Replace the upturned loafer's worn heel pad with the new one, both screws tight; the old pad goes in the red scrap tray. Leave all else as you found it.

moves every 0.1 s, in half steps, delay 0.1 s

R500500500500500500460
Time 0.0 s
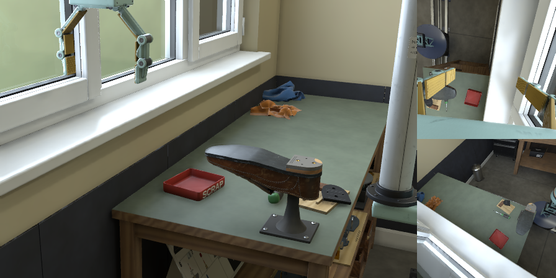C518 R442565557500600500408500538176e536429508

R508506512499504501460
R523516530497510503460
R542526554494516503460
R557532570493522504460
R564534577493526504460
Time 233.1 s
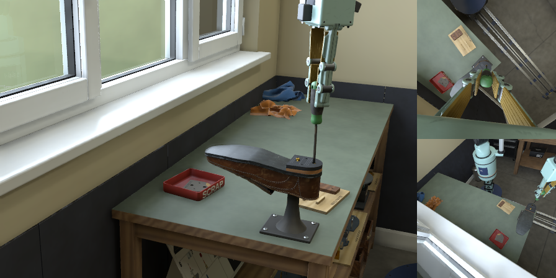C518 R565573562499600499522499402031e642424626

R501506501500540500500
R500506503500540500500
R499506501501540499500
R500506500501540499500
R500506500500532500500
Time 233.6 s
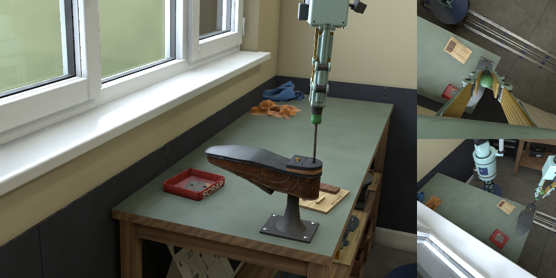C518 R565573563499600500489500401031e642424626

R500500500499488501500
hold
R499500499500490500500
hold
hold
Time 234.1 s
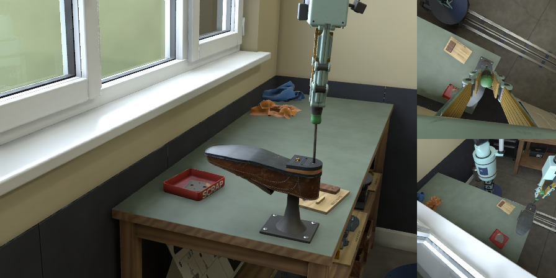C518 R565573563499600500491500400031e643424626

R501498499500492500500
R500496497500486500500
R500484497500490500500
R500476497500490500500
R499478501500466500500
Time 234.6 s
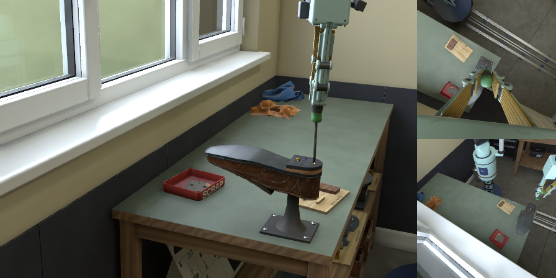C518 R565571562499600500498500400031e643424626

R493492501500438500500
R489500502500424500500
R491500503500424500500
R493500501500424500500
R493500501500422500500
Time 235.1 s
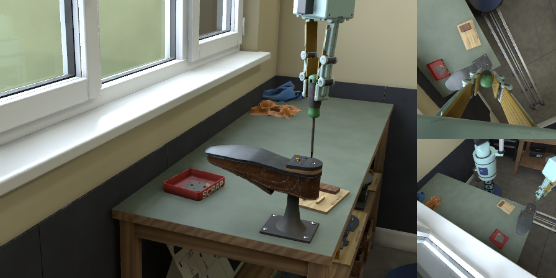C518 R564569563499600499554500416031e643423627

R491500503500422500500
R493500504500422500500
R493500504500422500500
R493502504500422500500
R491500505500422500500
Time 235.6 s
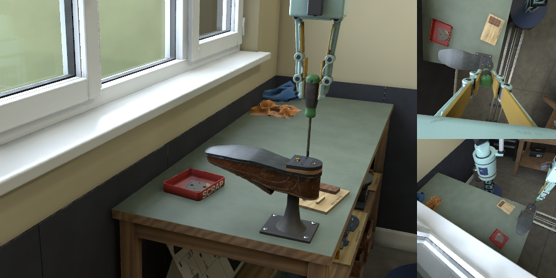C518 R562569563500600499596500474031e641424628

R491500505500422500500
R493500504500422500500
R493502504500422500500
R491500505500422500500
R491500505500422500500
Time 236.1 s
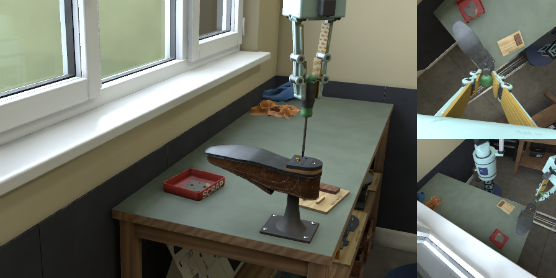C518 R560569564501600499590499544031e639425628

R493500507499422501500
R494500505499426501500
R496498504500454500500
R497500500501484501500
hold
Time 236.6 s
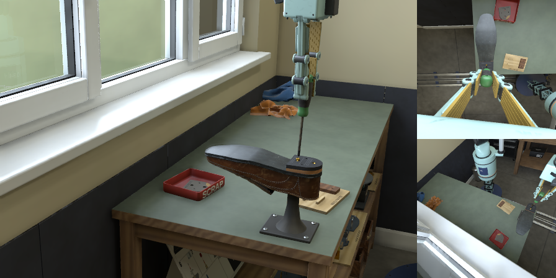C518 R558570566501600500551500586031e638426628

hold
R500500500500500500500
R501504499499498499500
R500508497
R500512500
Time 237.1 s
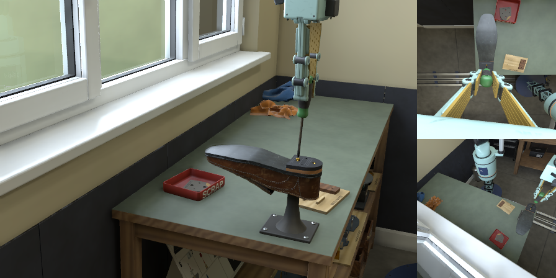C518 R558571565501600499551500586031e638426628

hold
hold
R500504500
hold
R500504500500506500500
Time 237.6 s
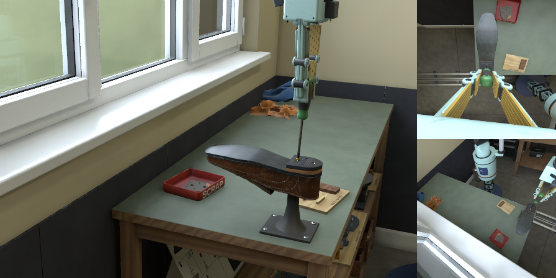C518 R558571565501600499551500586031e638426628

R500504500500534500500
R499506499500564500500
R499506499500578500500
R499506499500582500500
R497506500500584500500
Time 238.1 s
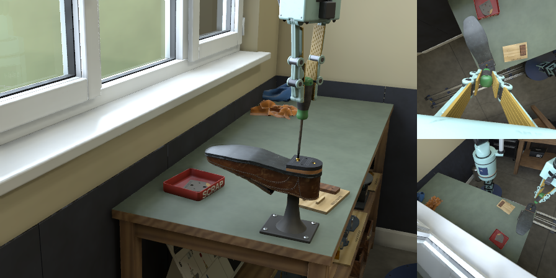C518 R558571565501600499584500555031e638426628

R497506500500582500500
R497506500500582500500
R497506500500582500500
R499504501500582500500
R499504501500582500500
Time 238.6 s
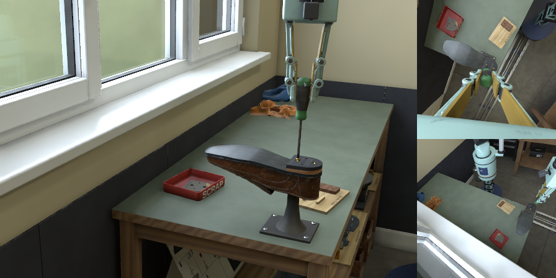C518 R557571565500600499598500482031e638427628

R499504501500582500500
R499504501500582500500
R497504503499582499500
R498504504499584499500
R500504503500584500500
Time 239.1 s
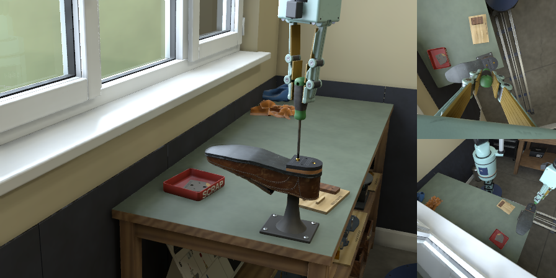C518 R556571566499600499559500420031e638426628

R501504501500582500500
R501504501500582500500
R500504503499582499500
R500504503499582499500
R500504503499582499500
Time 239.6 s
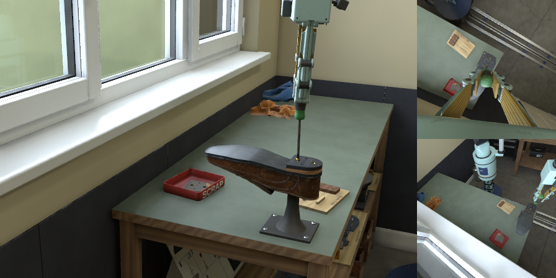C518 R556571566499600500488500401031e638426628

R503504503500584500500
R503504503500584500500
R504504502500582500500
R501504501500582500500
R503504500500582500500
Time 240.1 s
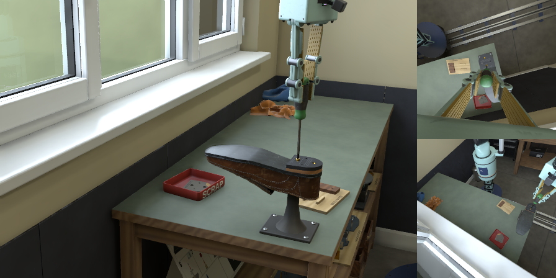C518 R556572567499600501423500437031e638427628

R504504502500582500500
R504504502500582500500
R503504500500582500500
R503504500500582500500
R503504500500582500500
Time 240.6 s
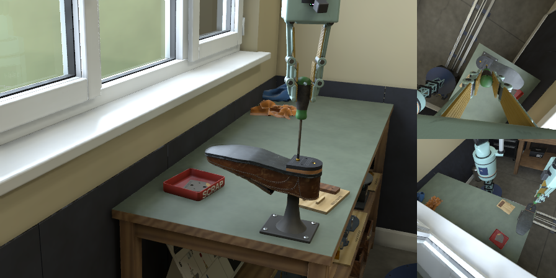C518 R557572567500600502400500507031e638427628

R503504500500582500500
R501502499500578500500
R501496499500550500500
R500490500500512500500
R499490501500468500500
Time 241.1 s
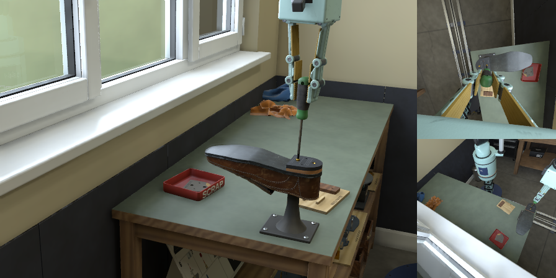C518 R558571567501600501421500562031e638427628

R499494501500436500500
R499500501500422500500
R497500500500420500500
R497500500500420500500
R497498500500418500500
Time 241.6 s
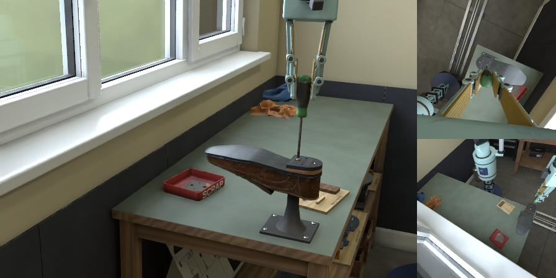C518 R557570567500600501400500505031e638426628

R497498500500420500500
R497500500500420500500
R496500498500420500500
R497500497500418500500
R499498499500418500500
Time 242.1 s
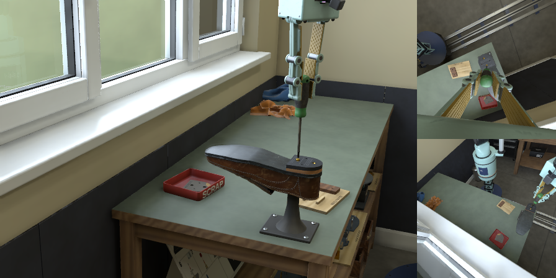C518 R556570567499600501424500436031e638426628

R499500499500418500500
R499498499500420500500
R499500496500420500500
R500500497500418500500
R500500497500418500500
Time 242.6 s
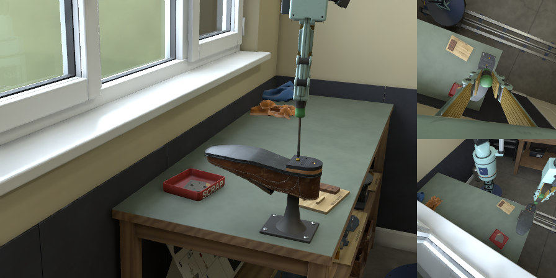C518 R556570566499600501489500401031e638426628

R500500497499418499500
R500500497499420499500
R501500499500420500500
R501498499499420501500
R503498497499418501500
